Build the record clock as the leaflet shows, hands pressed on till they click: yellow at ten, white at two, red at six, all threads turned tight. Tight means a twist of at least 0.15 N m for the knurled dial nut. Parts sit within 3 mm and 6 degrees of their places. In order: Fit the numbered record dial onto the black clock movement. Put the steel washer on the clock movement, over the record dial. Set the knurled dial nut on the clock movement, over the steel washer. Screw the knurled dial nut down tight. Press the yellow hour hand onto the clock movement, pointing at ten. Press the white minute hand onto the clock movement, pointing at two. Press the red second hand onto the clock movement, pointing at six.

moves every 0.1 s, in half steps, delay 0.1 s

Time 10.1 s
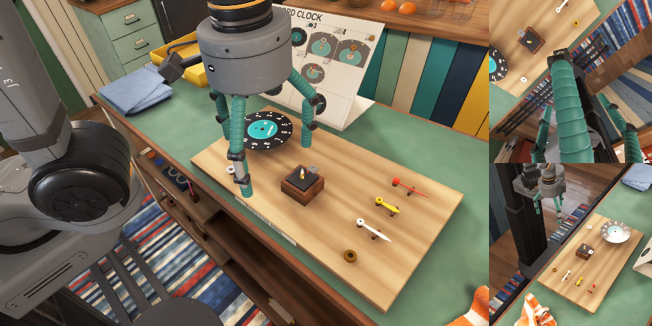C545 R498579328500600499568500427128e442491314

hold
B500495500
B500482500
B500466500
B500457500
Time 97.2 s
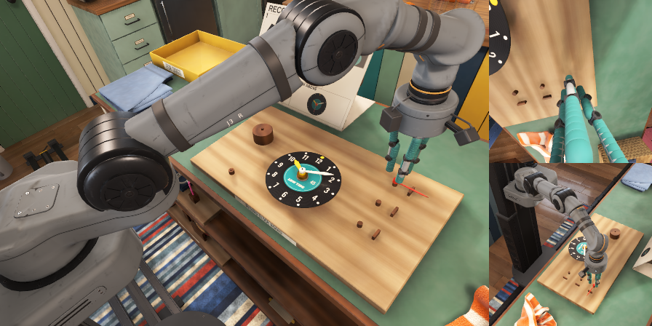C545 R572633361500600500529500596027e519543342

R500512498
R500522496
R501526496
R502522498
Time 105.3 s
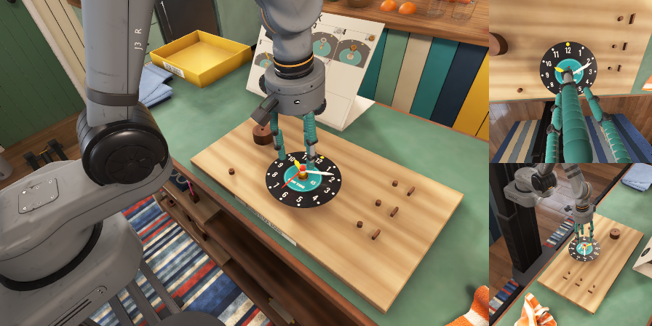C545 R516610363507600504600493493061e473495340

R472446483511500478500
R474448485510502481500
R476454487508502483500
R481466490506500487500
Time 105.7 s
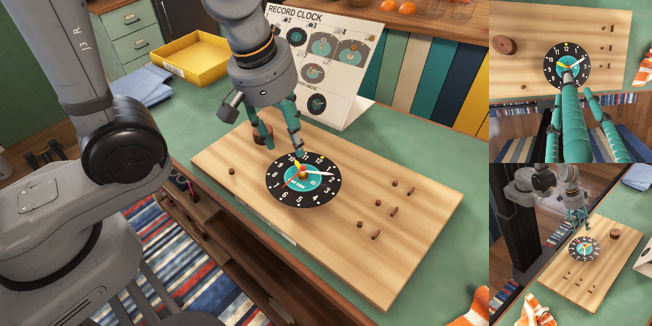C545 R510597359524596512597477492061e450491328

R489482495503498494500
hold
R502500500500500502500
hold
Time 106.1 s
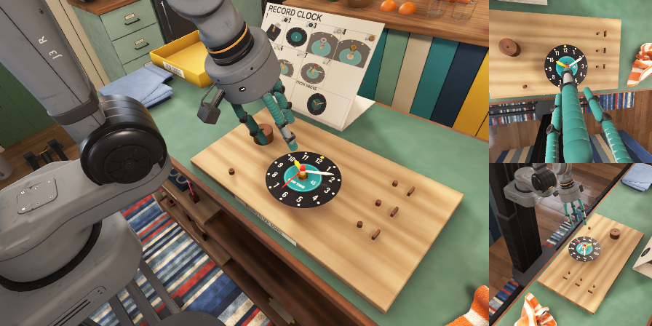C545 R507592358530594516595471491061e441491323

R500500500
hold
hold
hold
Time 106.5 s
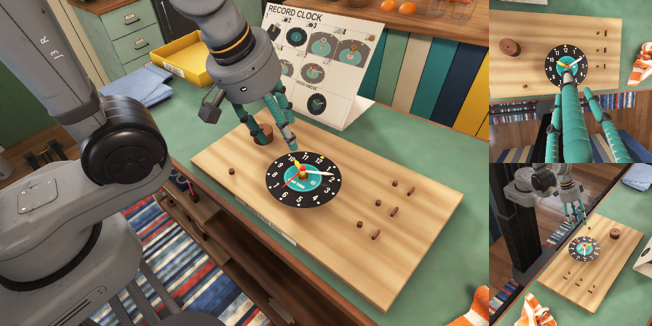C545 R507592358530594516595471491061e441491323

hold
hold
hold
hold
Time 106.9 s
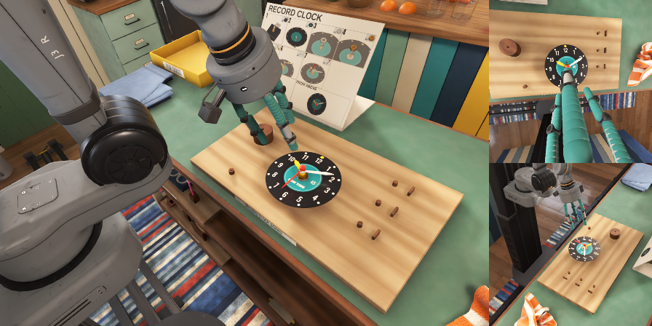C545 R508592358530594516595472491061e441491323

hold
hold
hold
hold
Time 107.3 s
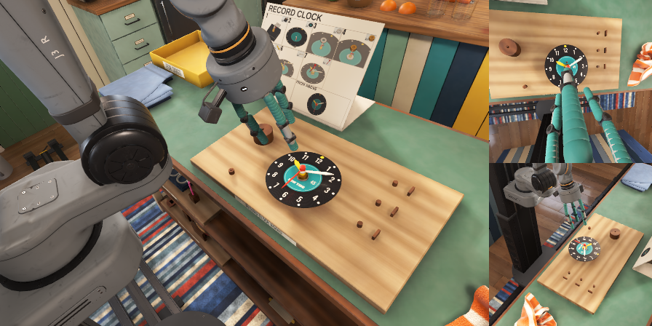C545 R508592358530594516595471491061e441491323

done
